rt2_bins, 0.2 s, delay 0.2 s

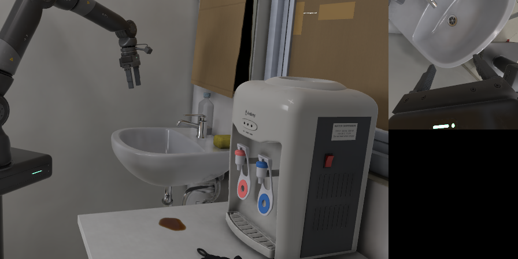R 255 572 1065, 18 8 -98, 25 -97 -4, 92. Camera 1165 -965 1245, -37 91 -20, 92 39 7

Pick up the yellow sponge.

0 165 122 122 134 117 142 42
